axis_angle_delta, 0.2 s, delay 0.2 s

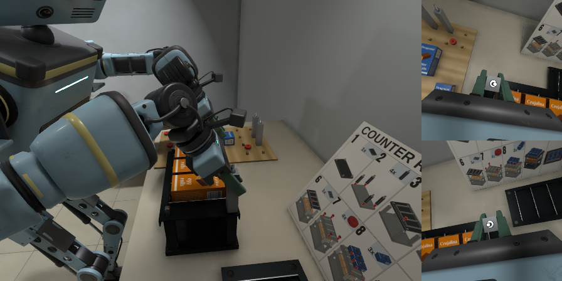R 612 -290 1009, 56 6 -82, 11 -99 0, 21. L 588 -48 1008, 57 6 -82, 10 -99 0, 24. Base. Camera 565 -645 1307, -1 88 -48, 100 0 -2

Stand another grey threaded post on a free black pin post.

right position: 0.0 0.0 0.1; gripper: 4.2
left position: 0.0 0.0 0.2; gripper: 4.0
base: 0.0 0.0 0.0
